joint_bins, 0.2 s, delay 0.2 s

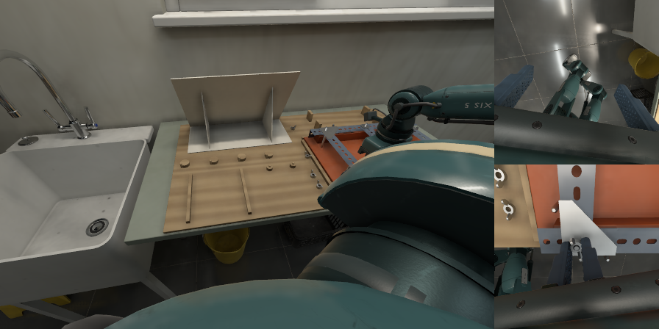R joints 58 127 -81 116 -80 67 6, 176 -563 93, 0 0 -100, -29 -96 0, 14. L joints 170 85 -134 125 -64 115 -98, 278 366 289, 1 0 -100, 62 -78 1, 110. Torso joints 419. Base. Head -39 43. Camera 94 -52 482, 57 -46 -68, -63 -78 0

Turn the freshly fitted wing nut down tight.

120 129 131 129 130 122 219 0 128 128 128 128 128 128 128 255 128 128 128 128 128 128
